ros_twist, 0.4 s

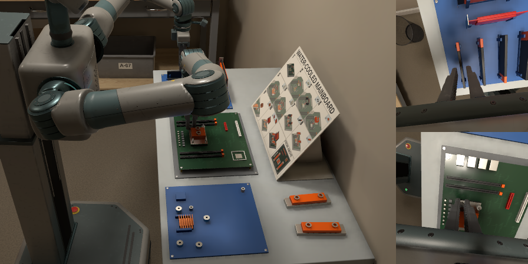R 447 40 903, 0 0 -100, 99 11 0, 11. L 403 425 923, 0 0 -100, 11 -99 0, 23. Base. Camera 444 -1229 1863, 2 79 -61, 100 0 4

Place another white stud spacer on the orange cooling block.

right_twist: {linear: {x: -0.001, y: 0.000, z: 0.017}, angular: {x: 0.00, y: 0.00, z: 0.00}}
right_gripper: {position: 0.026}
left_twist: {linear: {x: 0.000, y: 0.000, z: 0.000}, angular: {x: 0.00, y: 0.00, z: 0.00}}
left_gripper: {position: 0.023}
cmd_vel: {linear: {x: 0.000, y: 0.000}, angular: {z: 0.000}}
